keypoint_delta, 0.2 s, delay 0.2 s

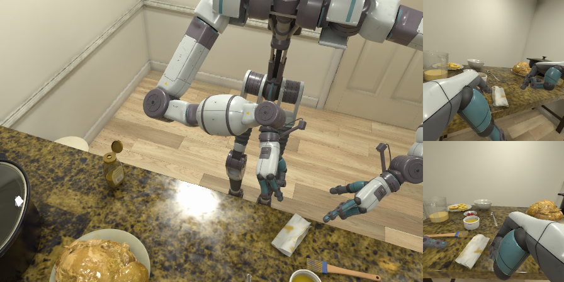R 235 876 596, 34 85 -41, -56 -17 -81, 0, tips 31 54 101, 26 60 154, 8 54 93. L 406 901 583, -70 69 16, 42 22 88, 84, tips 22 14 152, 22 -126 154, 9 -54 93. Camera 1871, 2 73 68, 100 -3 0

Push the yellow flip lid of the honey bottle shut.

R491488507503501504498499496t499501498i500500500m500500500 L503491500502500503498497495t500499500i500497499m500500500
